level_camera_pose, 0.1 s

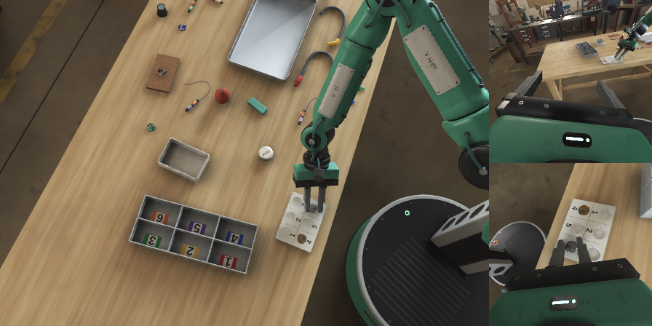R 247 1191 309, 5 71 -70, -100 0 -7, 25. L 515 973 -175, -90 21 39, 44 31 84, 110. Base. Camera 1945, 5 94 34, 100 -5 0
R562798327505571430400500493025 L629743206410521539544531584110 B500500500

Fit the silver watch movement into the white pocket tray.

R562796327505571430400500493020
